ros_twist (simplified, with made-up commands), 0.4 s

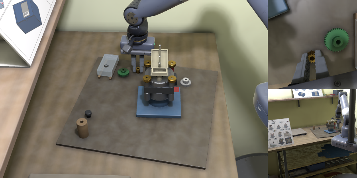R 454 -368 28, 0 0 -100, 91 -42 0, 13. Camera 823 742 942, -23 -72 -65, -95 32 -2

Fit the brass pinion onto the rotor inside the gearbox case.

twist: {linear: {x: -0.001, y: 0.022, z: 0.098}, angular: {x: 0.00, y: 0.00, z: 0.00}}
gripper: {position: 0.000}
